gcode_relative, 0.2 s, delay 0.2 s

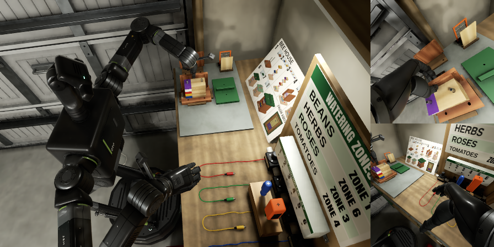R 367 -165 257, -19 46 -87, 92 39 0, 96, tips 15 -12 123, 21 106 124, 4 106 125, -13 107 122, -28 104 102. L 381 437 140, 2 -1 -100, 15 -99 1, 11, tips 15 -33 124, 23 -59 125, 6 -59 125, -10 -43 56, -22 -42 51. Base. Camera 486 -492 1015, -12 57 -81, 99 7 -9

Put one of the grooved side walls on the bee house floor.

T2 G91 G1 X-0.2 Y-0.2 Z-4.0 A0.0 B0.0 C0.0 S0.0
